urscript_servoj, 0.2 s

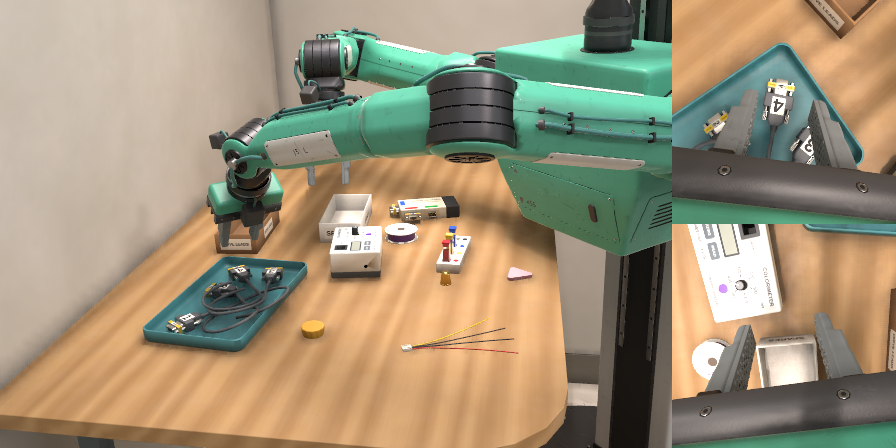R joints 117 78 -101 135 104 -82 1, 411 -297 142, 15 22 -97, 83 -55 0, 50. L joints 105 -8 -110 67 128 -46 -30, 599 -271 88, -1 -54 -84, -100 3 -1, 43. Torso joints 472. Base. Camera 1000 885 557, -42 -83 -36, -88 47 -7
servoj([2.0503, 1.3653, -1.7694, 2.3566, 1.8224, -1.4291, 0.0123]) # right
rq_move(139) # right
servoj([1.8285, -0.1371, -1.9212, 1.1682, 2.2399, -0.8039, -0.5274]) # left
rq_move(156) # left
set_torso([0.472])
set_base([0.000, 0.000, 0.0000])

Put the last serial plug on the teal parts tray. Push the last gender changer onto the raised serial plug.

servoj([2.0517, 1.3639, -1.7682, 2.3557, 1.8246, -1.4308, 0.0131]) # right
servoj([1.9231, -0.0599, -1.8858, 1.2674, 2.2701, -0.8444, -0.4947]) # left
set_torso([0.471])
set_base([0.000, 0.000, 0.0001])
